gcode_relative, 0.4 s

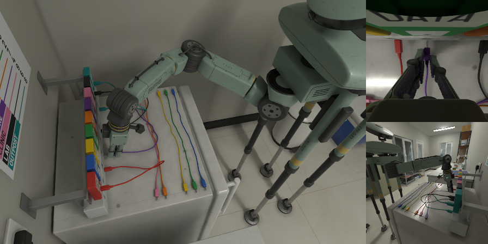R 839 16 48, 26 0 -97, 0 -100 0, 11. Base. Camera 761 526 821, -20 -59 -78, -96 26 5

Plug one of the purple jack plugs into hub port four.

G91 G1 X15.4 Y-0.6 Z-0.9 A0.0 B-0.9 C0.1 S0.2
